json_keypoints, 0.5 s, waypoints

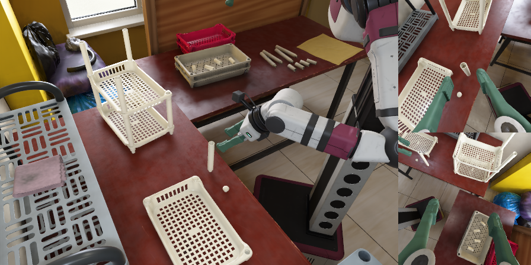R 460 -148 395, 29 41 -86, 81 -59 -1, 100. L 328 283 165, 63 -9 -77, -15 -99 0, 50. Camera 251 887 763, 19 -70 -69, -97 -26 0
{"right": {"points": [425.6, -198.2, 498.2, 412.0, -112.9, 395.4, 508.7, -184.0, 393.8]}, "left": {"points": [252.7, 294.2, 257.9, 323.3, 248.6, 165.4, 333.5, 317.5, 165.4]}}

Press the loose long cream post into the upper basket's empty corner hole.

{"right": {"points": [425.7, -198.2, 498.4, 412.1, -113.0, 395.6, 508.8, -184.0, 394.0]}, "left": {"points": [268.6, 292.5, 227.0, 339.2, 247.0, 134.5, 349.3, 315.9, 134.6]}}
